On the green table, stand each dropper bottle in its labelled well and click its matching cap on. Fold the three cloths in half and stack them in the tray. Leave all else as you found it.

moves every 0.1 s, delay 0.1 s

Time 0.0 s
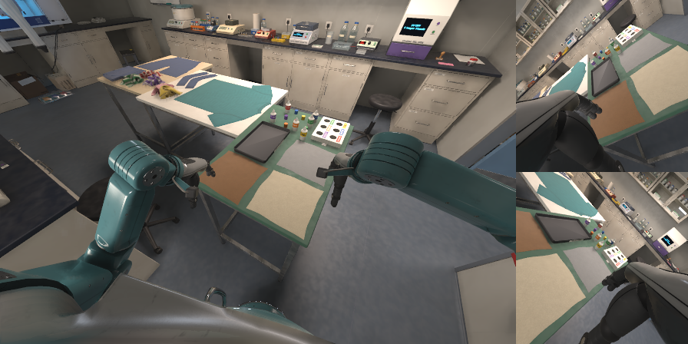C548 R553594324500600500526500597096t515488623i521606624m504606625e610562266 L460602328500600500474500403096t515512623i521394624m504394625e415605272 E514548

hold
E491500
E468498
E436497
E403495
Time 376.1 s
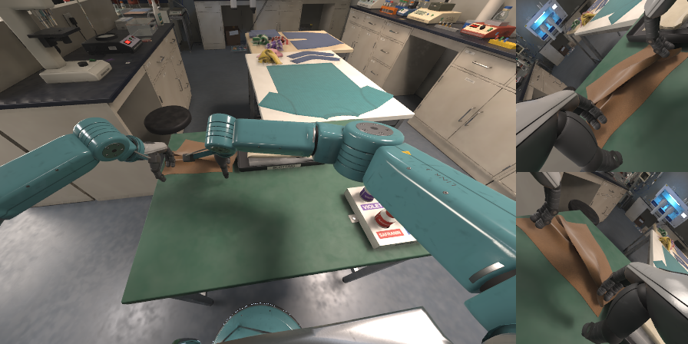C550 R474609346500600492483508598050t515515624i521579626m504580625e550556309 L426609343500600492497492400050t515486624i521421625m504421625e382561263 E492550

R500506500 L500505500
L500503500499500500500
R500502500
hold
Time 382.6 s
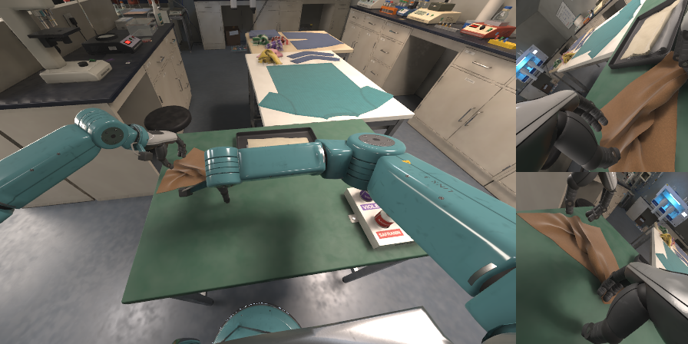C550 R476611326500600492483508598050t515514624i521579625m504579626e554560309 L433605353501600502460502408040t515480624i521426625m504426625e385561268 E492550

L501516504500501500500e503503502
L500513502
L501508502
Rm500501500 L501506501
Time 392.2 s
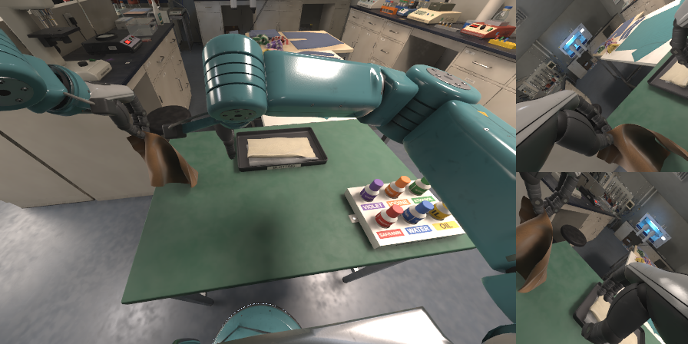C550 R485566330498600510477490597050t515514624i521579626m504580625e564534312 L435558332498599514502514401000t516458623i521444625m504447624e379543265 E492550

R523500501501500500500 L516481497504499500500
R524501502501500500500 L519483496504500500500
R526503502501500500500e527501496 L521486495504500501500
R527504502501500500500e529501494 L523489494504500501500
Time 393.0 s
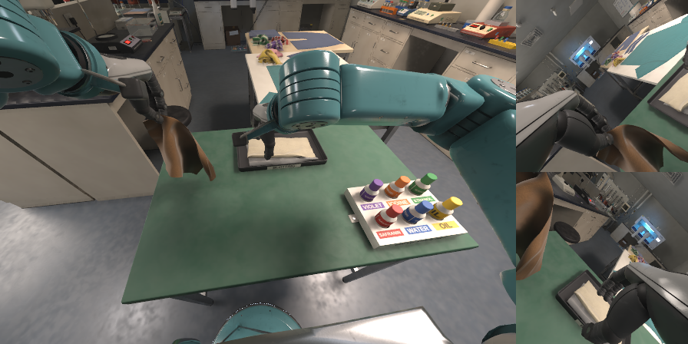C550 R507569331498599514476486596050t515514624i521579626m504580625e586537307 L453547328497597525502525403000t516458623i521444625m504447624e390537278 E492550

R527507502501501500500 L527497493501500500500e515481512
R526508501501500500500 L527498494e516480511
R524509501501500500500 L525500495e517481510
R521508501502500500500 L523500495e515481508
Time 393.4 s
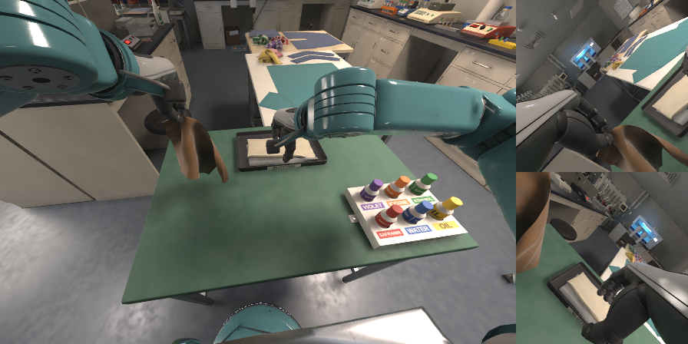C550 R518572332498599515477484596050t515514624i521579626m504580625e598540302 L464546325496597526502526403000t516458623i521444625m504447624e397529282 E492550

R518507501 L518500496e512485506
R514505501 L514500497e510487504
R510503501 L510500498e506490502
R505502501 L506500499e502492500
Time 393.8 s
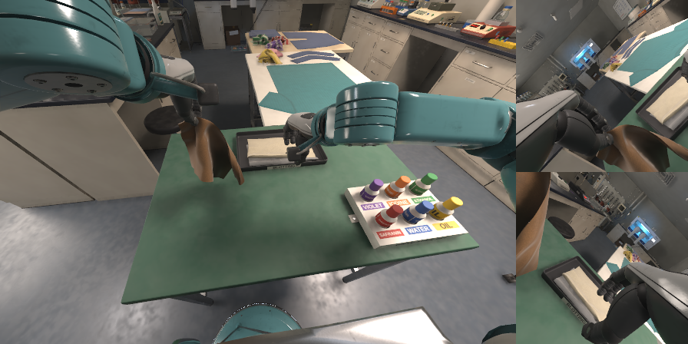C550 R524575332498599517477483596050t515514624i521579626m504580625e604541298 L471546324497597526502526403000t516458623i521444625m504447624e402523284 E492550

R502501500 Le500495499
hold
hold
hold
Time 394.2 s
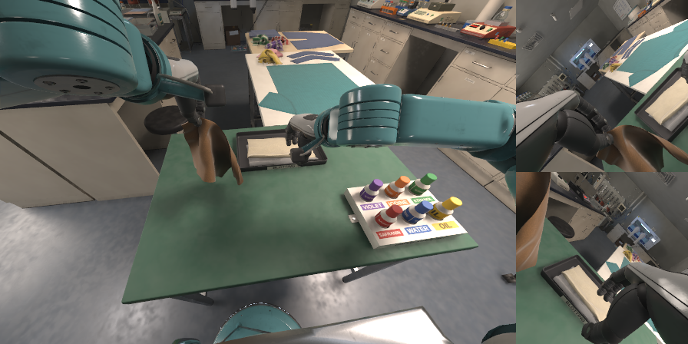C550 R524575332498599517477483596050t515514624i521579626m504580625e605541298 L471546324497597525502526403000t516458623i521444625m504447624e402522284 E492550

hold
hold
hold
hold
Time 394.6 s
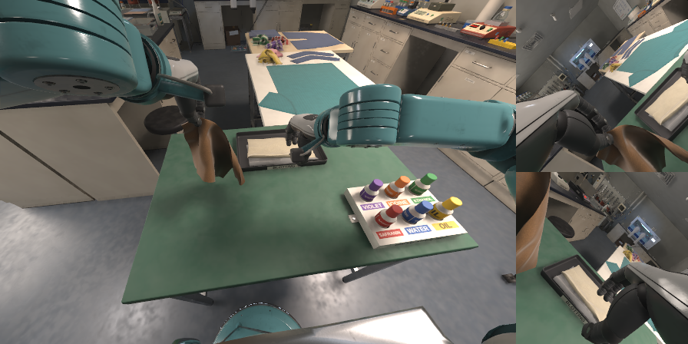C550 R524575332498599517477483596050t515514624i521579626m504580625e605541298 L471546324497597525502526403000t516458623i521444625m504447624e402522284 E492550

hold
hold
hold
hold
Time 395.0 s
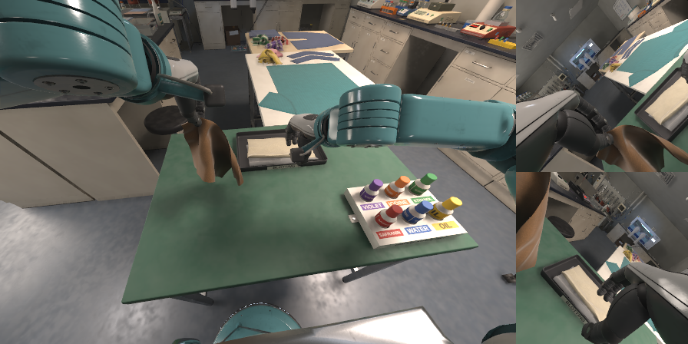C550 R524575332498599517477483596050t515514624i521579626m504580625e605541298 L471546324497597525502526403000t516458623i521444625m504447624e402522284 E492550

hold
hold
hold
hold
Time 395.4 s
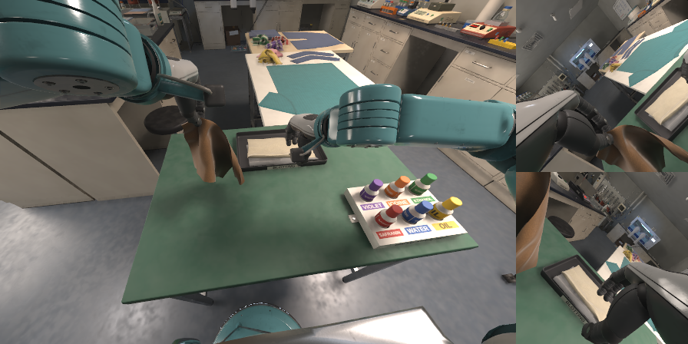C550 R524575332498599517477483596050t515514624i521579626m504580625e605541298 L471546324497597525502526403000t516458623i521444625m504447624e402522284 E492550

hold
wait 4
R501500501t500502500i500498500m500498500 L502501500
R502501501t500503500m500499500 L504502500
R505502501t501509499i500494499m500497499 L507504500499500500500
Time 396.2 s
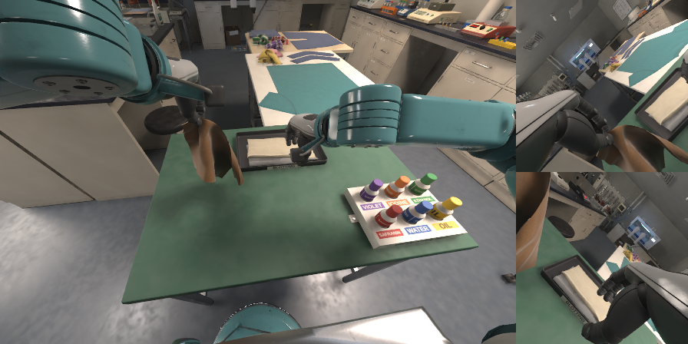C550 R525575332498599517477483596048t515515624i521578626m504579625e605541297 L472547324497597526502526403000t516458623i521444625m504447624e403522285 E492550

R507502501t500502500i500498500m500499500 L509507500498500500500e506496503
R509503501t500499500i500501500m500499500 L513510500498500500500e509491503
R509504501501500501500 L516512501498501499500e511493504
R509505501i500501500 L515514500497501499500e511501506
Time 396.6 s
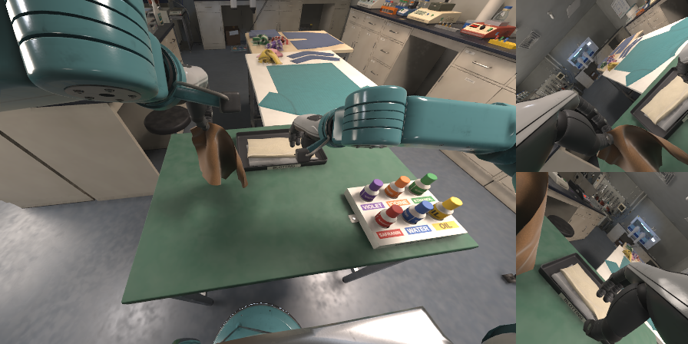C550 R528576333498599517477483596044t515518624i521576625m504577625e608542295 L476550324497597523502523403000t516458623i521444625m504447624e406520286 E492550

R507507500500500500500 L511517499497500499500
R504508499 L505520498497500500500
R500508497499500499500 L500522497496500500500
R497508497499500500500 L494522496496500499500
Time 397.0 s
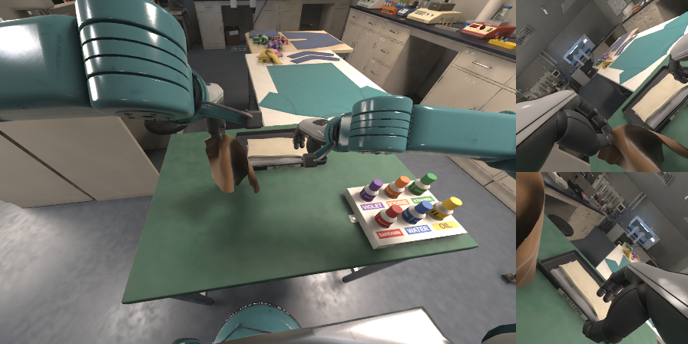C550 R530579332497598517477483596045t515517624i521577625m504577625e610543293 L480558323497598519502519402000t516458623i521444625m504447624e408524288 E492550

R495508496499500500500 L490521495496500499500
R494507496499500500500 L487519494497500499500
R493506495499500500500 L485518494497500500500
R492505496499500500500 L483517493497500500500
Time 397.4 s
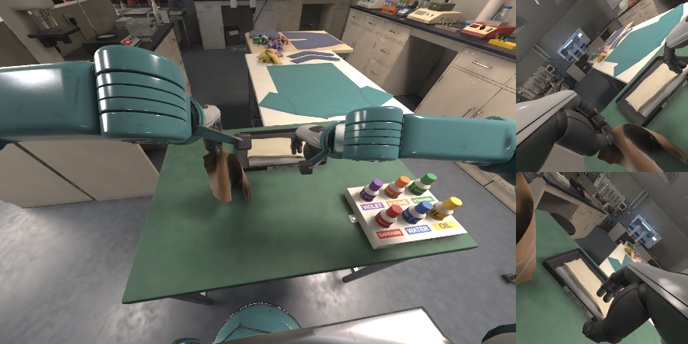C550 R528582331498599516477484596045t515517624i521577625m504577625e608545294 L476566321499599514502514401000t516458623i521444625m504447624e403529286 E492550

R491505495 L483517493497500500500
R491505495499500500500 L483516493497500500500
R491505495 L483517493497500500500
R490505494499500500500 L483517493e481506487
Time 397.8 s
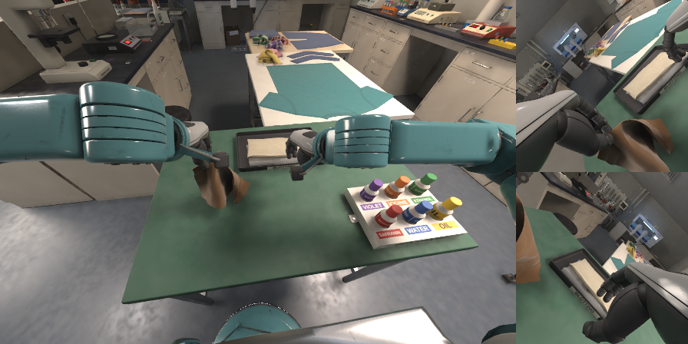C550 R524584329498599514477485596045t515517624i521577625m504577625e605547297 L469573318499600509502509400000t516458623i521444625m504447624e396534282 E492550

R490505493499500499500 L483517493498500499500e482507486
R489505493499500499500 L483516493498500500500
R489505493499500500500 L483516493498500500500
R489504493498500500500 L482516493498500500500
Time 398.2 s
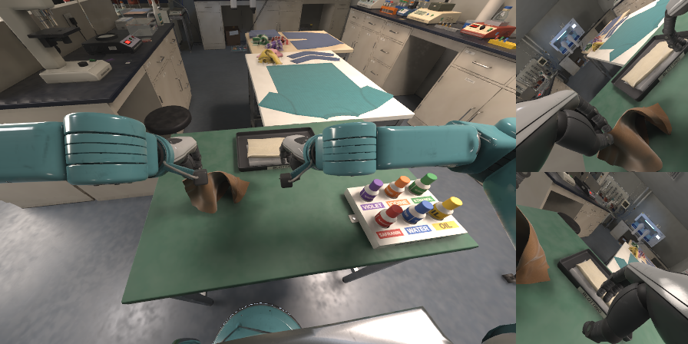C550 R520586326498599513477487596045t515517624i521577625m504577625e600548300 L462580315499600507502507400000t516458623i521444625m504447624e389537276 E492550

R489504492 L482517493498500500500e484514483
R488504493499500500500 L482517493498500500500
R487505493499500500500e485501508 L483516493498500499500
R486505492498500500500e483501508 L483516493
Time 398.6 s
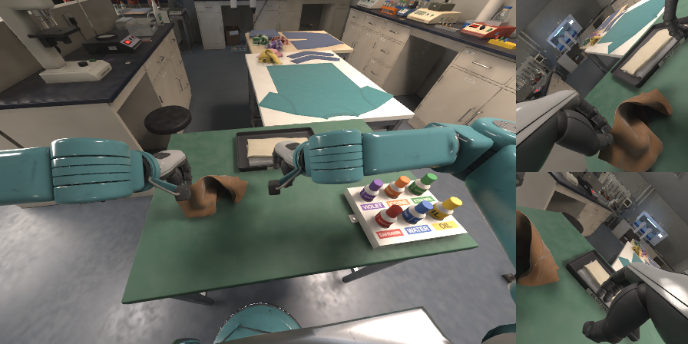C550 R515588323498599511477489597045t515517624i521577625m504577625e594549303 L454587312499600504502504400000t516458623i521444625m504447624e382542269 E492550

R484505492e481502508 L483516493499500500500
R483504492498500500500 L483516493
R483505492 L482517493499500500500
R482505491498500500500 L482516493
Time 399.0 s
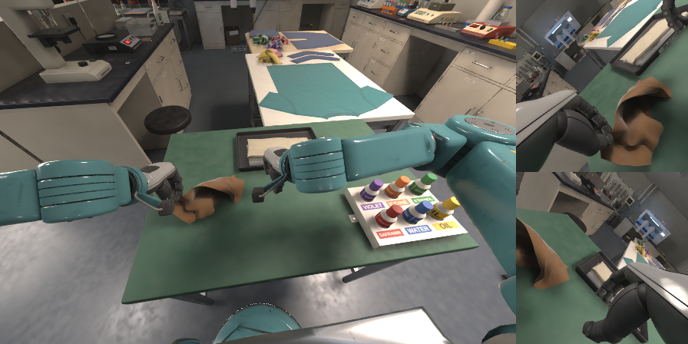C550 R508590319498600508477491597045t515517624i521577625m504577625e586551307 L447594309500600503502503400000t516458623i521444625m504447624e376545260 E492550

R481505491 L483515492499500500500
R481505491499500500500 L485513493
R482505492499500499500 L486511494
R484504493 L488508495
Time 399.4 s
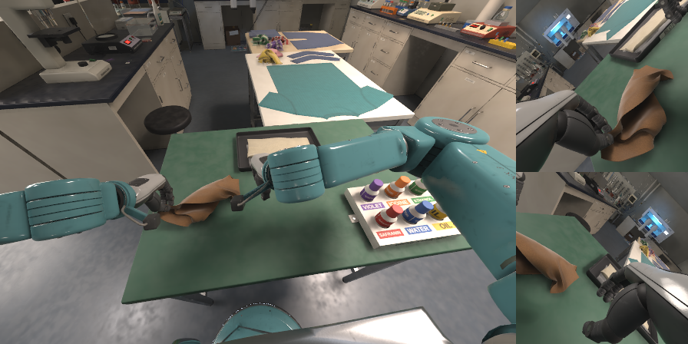C550 R501592316499600507477493597045t515517624i521577625m504577625e576553309 L440600306500600502502502400000t516458623i521444625m504447624e372547252 E492550

R487503495499500500500 L490506496
R492502496 L494504497
R495501498 L497503498
L498502499
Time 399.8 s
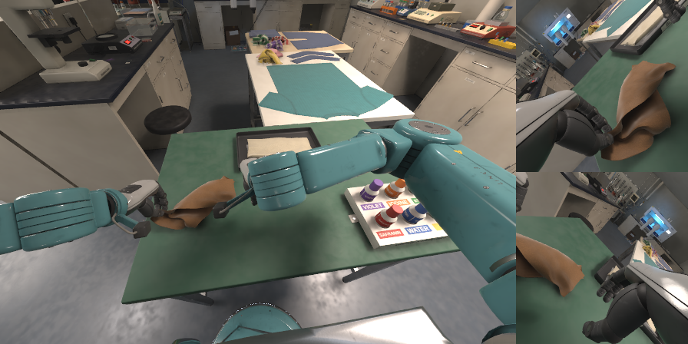C550 R496593313499600506477494597045t515517624i521577625m504577625e571554310 L437602304500600502502502400000t516458623i521444625m504447624e370547248 E492550

hold
L500500500
hold
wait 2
R498501500
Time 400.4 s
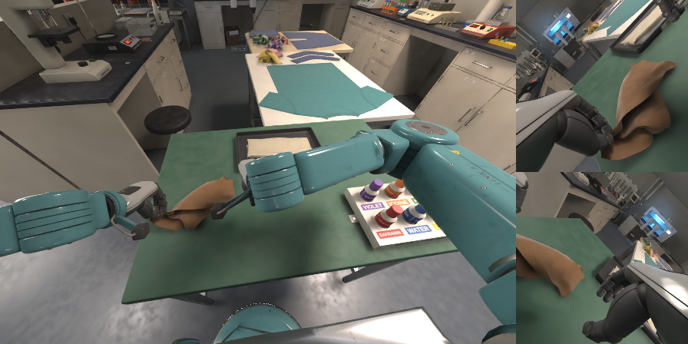C550 R495593313499600506477494597045t515517624i521577625m504577625e571554310 L436603304500600502502502400000t516458623i521444625m504447624e370547247 E492550

R497501500
R494503501
R490504502499500500500
R486506503e488499501
